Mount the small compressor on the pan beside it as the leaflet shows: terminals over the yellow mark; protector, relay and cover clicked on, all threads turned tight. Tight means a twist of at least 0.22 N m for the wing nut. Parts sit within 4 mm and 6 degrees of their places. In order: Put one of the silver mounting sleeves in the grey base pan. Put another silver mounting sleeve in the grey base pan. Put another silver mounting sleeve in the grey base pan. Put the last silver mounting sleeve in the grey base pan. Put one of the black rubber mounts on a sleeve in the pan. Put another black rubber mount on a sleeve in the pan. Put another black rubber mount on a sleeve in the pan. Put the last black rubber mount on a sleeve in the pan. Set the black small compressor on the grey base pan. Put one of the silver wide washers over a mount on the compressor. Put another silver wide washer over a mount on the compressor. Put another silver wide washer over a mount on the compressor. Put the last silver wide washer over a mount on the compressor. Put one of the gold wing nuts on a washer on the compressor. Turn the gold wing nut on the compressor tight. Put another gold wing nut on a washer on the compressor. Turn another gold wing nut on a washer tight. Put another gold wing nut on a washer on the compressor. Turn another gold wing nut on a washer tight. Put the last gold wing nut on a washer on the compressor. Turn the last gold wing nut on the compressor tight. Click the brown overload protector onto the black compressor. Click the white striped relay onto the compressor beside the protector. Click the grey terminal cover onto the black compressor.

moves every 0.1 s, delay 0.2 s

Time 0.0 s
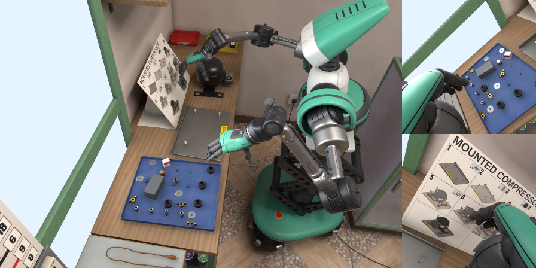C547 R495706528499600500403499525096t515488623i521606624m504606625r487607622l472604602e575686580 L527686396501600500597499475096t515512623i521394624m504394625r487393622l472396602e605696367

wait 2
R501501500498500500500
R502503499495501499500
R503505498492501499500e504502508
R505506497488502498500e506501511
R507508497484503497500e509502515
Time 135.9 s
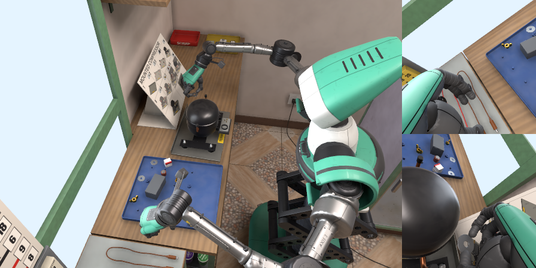C547 R494724517500600499424500435013t518527607i518565608m506544564r490541557l478541552e593687544 L476714353523597508595480477040t515481624i524426625m507426625r490460566l479461560e560687306

R502543514500497500500
R502531509500498500500
R501515504e498501500
hold
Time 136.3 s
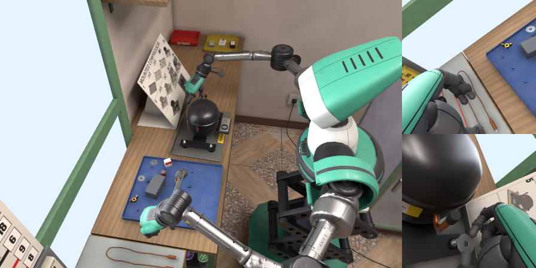C547 R495744526500600499428500430013t518527607i518565608m506544564r490541557l478541552e593693544 L476714353523597508595480477040t515481624i524426625m507426625r490460566l479461560e560687306

hold
R500499499
R499500498
R496501491500499498500
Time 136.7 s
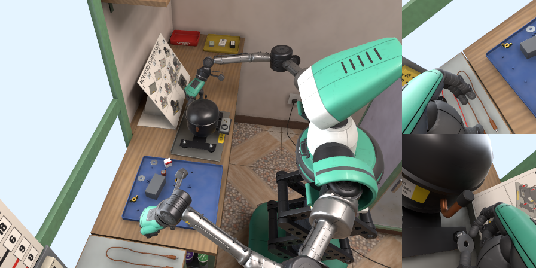C547 R495750528500600500429500429013t518527607i518565608m506544564r490541557l478541552e593693544 L476714353523597508595480477040t515481624i524426625m507426625r490460566l479461560e560687306

R492502485499499496500
R493503487
R497503494
R499503499
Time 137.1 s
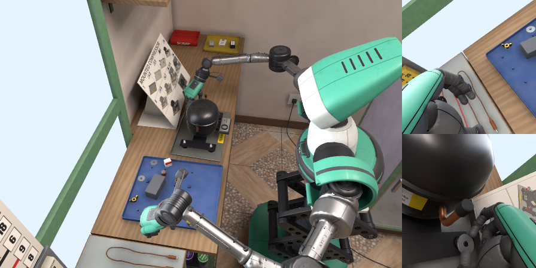C547 R494750525503600499430501429013t518527607i518565608m506544564r490541557l478541552e590694543 L476714353523597508595480477040t515481624i524426625m507426625r490460566l479461560e560687306

R499502500
R500502500
R501502499
R501502500
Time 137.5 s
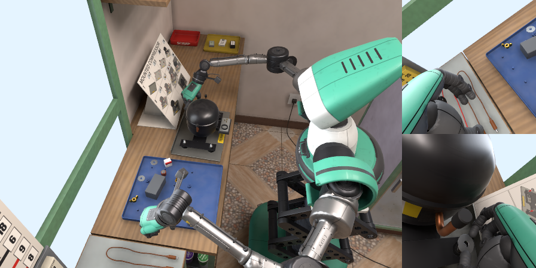C547 R493751523504600499430502429013t518527607i518565608m506544564r490541557l478541552e589694542 L476714353523597508595480477040t515481624i524426625m507426625r490460566l479461560e560687306

R501503502
R499503501
R498504500
R499505499
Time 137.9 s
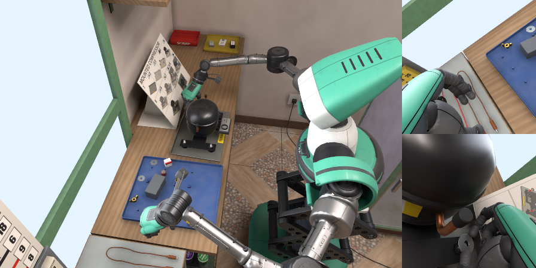C547 R493752524504600499430502429013t518527607i518565608m506544564r490541557l478541552e589694542 L476714353523597508595480477040t515481624i524426625m507426625r490460566l479461560e560687306

R501506500
R502509500
R502512500
hold
